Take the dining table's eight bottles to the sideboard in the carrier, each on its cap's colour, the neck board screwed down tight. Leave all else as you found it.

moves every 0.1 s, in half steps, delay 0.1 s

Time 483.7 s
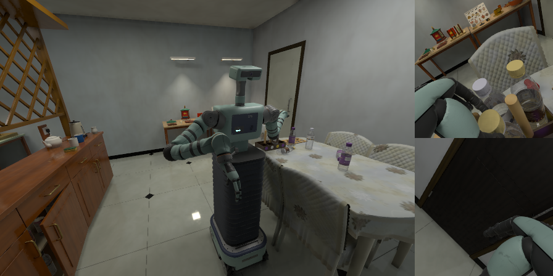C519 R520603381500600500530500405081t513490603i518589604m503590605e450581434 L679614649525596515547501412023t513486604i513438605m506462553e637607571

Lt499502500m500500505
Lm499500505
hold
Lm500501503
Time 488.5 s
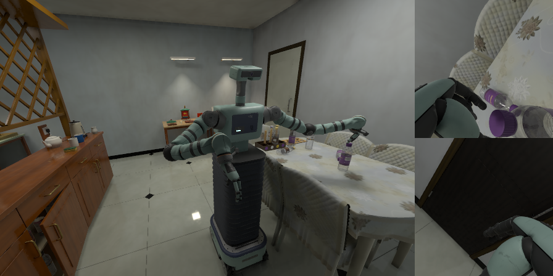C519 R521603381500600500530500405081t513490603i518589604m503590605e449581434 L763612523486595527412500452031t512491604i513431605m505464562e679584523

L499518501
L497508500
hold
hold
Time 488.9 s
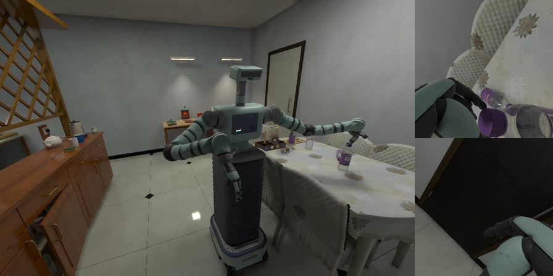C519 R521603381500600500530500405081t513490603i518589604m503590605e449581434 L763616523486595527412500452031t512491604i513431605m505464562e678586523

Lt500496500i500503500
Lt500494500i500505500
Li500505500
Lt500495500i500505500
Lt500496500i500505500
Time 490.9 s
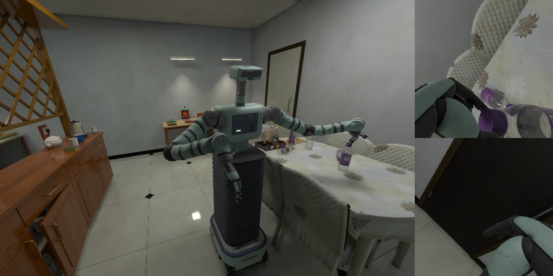C519 R521603381500600500530500405081t513490603i518589604m503590605e449581434 L763616523486595527412500452017t513482604i513441605m505464555e678586523

Lt502488497m500499498
hold
hold
hold
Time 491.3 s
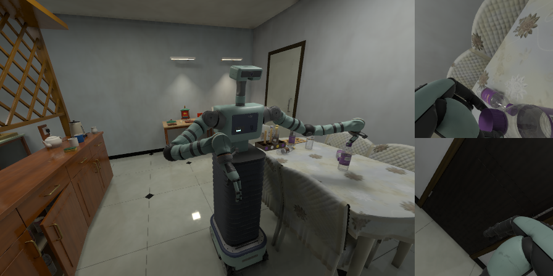C519 R521603381500600500530500405081t513490603i518589604m503590605e449581434 L763616523486595527412500452017t513481604i513441605m505463553e678586523

hold
L496478504
L494456508
L485440525499498501500
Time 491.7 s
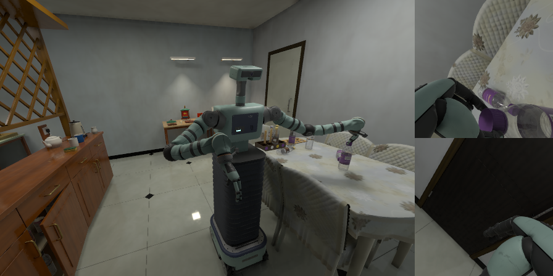C519 R521603381500600500530500405081t513490603i518589604m503590605e449581434 L763613524486595526412500452017t513481604i513441605m505463553e678585523

L475432546499496501500
L464444570500494500500
L456462587e482528548
L453478595500496500500e476532553
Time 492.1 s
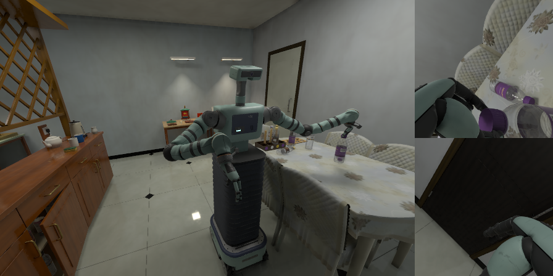C519 R521603381500600500530500405081t513490603i518589604m503590605e449581434 L757601535485596525413500450017t513481604i513441605m505463553e677587528

L452486598500494500500e475530549
L452488598501494501500e475526549
L451490596501494501500e475522549
L451490596501494501500e473518547
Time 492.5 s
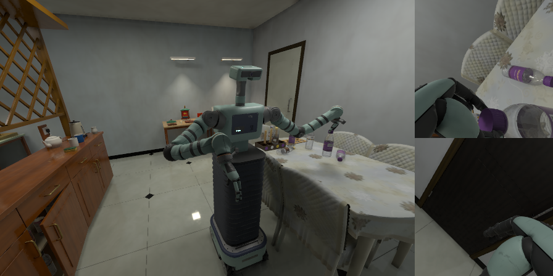C519 R521603381500600500530500405081t513490603i518589604m503590605e449581434 L747599556484596524415499447017t513481604i513441605m505463553e672594539

L450488598503494500500e472514549
L451488599503494500500e472510549
L452490598501494501500e473506550
L452490598e472504552
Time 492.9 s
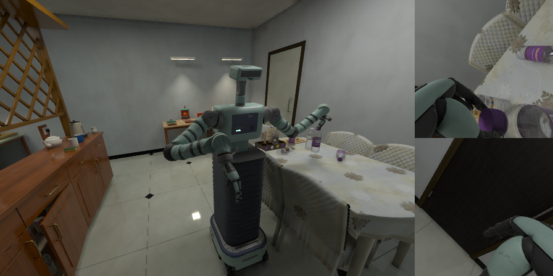C519 R520603381500600500530500405081t513490603i518589604m503590605e450581434 L736597578484596524417500444017t513481604i513441605m505463553e665597550

L451490596501496501500e471500550
L451488596500494500500e469496552
L453488595500494500500e469494552
L453490595501494501500e468492550
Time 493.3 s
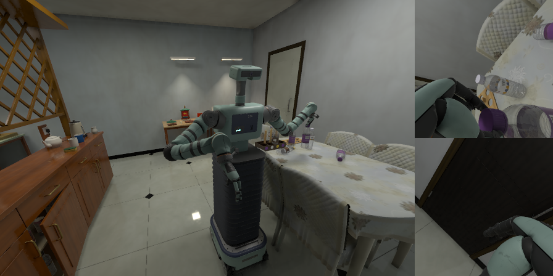C519 R520603381500600500530500405081t513490603i518589604m503590605e450581434 L724595602482596523420499440017t513481604i513441605m505463553e657597564

L453488595e466486552
L453488595501496499500e465484553
L453490595501494499500e463482551
L451488594501494501500e465476550
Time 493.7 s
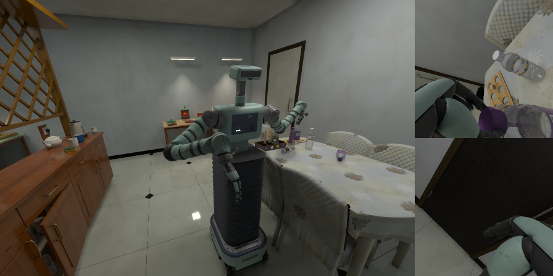C519 R520603381500600500530500405081t513490603i518589604m503590605e450581434 L715594620482596522422500438017t513481604i513441605m505463553e651594573

L451488594501496501500
L454490594501496499500
L455490592501494499500
L457494585
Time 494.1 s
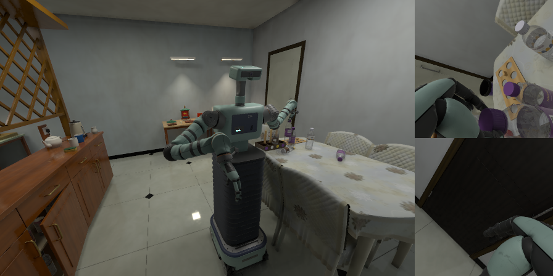C519 R520603381500600500530500405081t513490603i518589604m503590605e450581434 L704592644480596521425499434017t513481604i513441605m505463553e642586586

L462502573503496500500
L475516546
L488524520
L496516504500500500500
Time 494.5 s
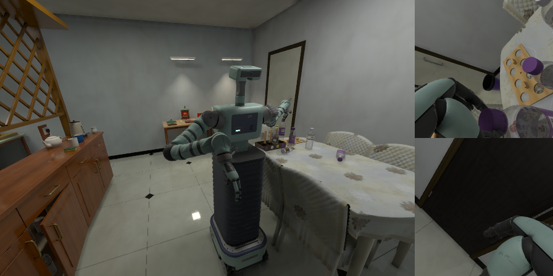C519 R520603381500600500530500405081t513490603i518589604m503590605e450581434 L698595656480595522426500433017t513481604i513441605m505463553e637583590

hold
hold
hold
hold
